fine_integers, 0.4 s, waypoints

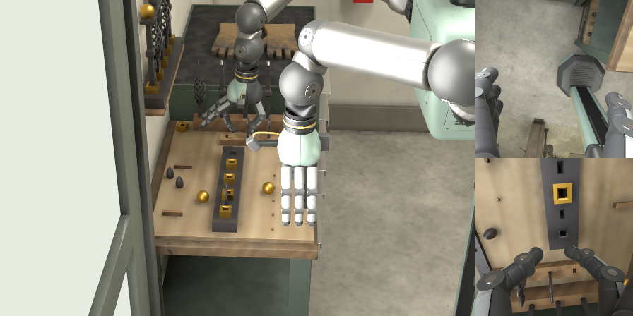R 529 -272 984, 8 0 -100, 100 -3 8, 26, tips 0 -23 145, 23 102 129, 0 21 147, -23 103 129. L 408 338 1183, 0 0 -100, 0 -100 0, 126, tips 0 76 145, 23 -74 147, 0 -74 147, -23 -74 147. Base. Camera 479 1578 2025, 3 -85 -52, -100 -3 -1
52887,-27156,98401,22163,21510,918,2584,0,-2259,14471,2303,10210,12931,0,2095,14656,-2303,10274,12886,40815,33817,118303,31412,3,-46,12610,0,7574,14486,2303,-7408,14653,0,-7408,14653,-2303,-7408,14653,0,0,0

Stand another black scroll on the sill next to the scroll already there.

51567,-38070,98327,22167,21499,833,2576,0,-2276,14468,2303,10154,12991,0,2106,14650,-2303,10266,12894,40830,33755,118304,31431,2,-34,12610,0,7575,14485,2303,-7409,14653,0,-7409,14653,-2303,-7409,14653,-3,-3,-1
